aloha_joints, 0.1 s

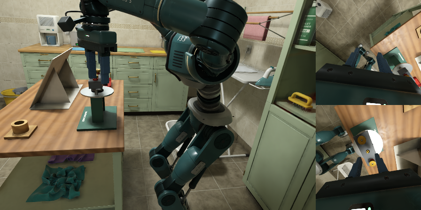R joints 132 8 -127 80 -42 76 149, 480 -37 288, -1 0 -100, 99 -14 -1, 38. L joints 131 61 -111 102 111 -100 78, 421 318 315, 1 0 -100, 62 -79 1, 52. Torso joints 380. Base. Camera 353 859 469, -17 -90 -40, -99 16 6
[2.288, 1.061, -1.943, 1.780, 1.946, -1.751, 1.355, 0.47, 2.311, 0.145, -2.213, 1.396, -0.727, 1.332, 2.600, 0.35, 0.380, 0.000, 0.000, 0.000]

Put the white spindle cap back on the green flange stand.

[2.289, 1.060, -1.942, 1.779, 1.946, -1.752, 1.355, 0.47, 2.294, 0.270, -2.192, 1.447, -0.814, 1.366, 2.243, 0.35, 0.379, 0.000, 0.000, 0.000]
